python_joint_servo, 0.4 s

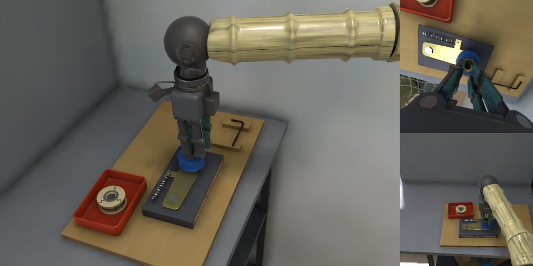R joints 104 6 83 79 -75 -88 -162, 758 203 113, 0 0 -100, 81 -59 0, 19. Torso joints 482. Camera 142 322 660, 75 -16 -64, -24 -97 -5
arm.servo_j([1.817, 0.111, 1.457, 1.386, -1.311, -1.530, -2.826])
arm.gripper.move(0.019)
torso.move(0.482)

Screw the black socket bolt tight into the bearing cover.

arm.servo_j([1.811, 0.112, 1.464, 1.383, -1.318, -1.535, -2.921])
arm.gripper.move(0.000)
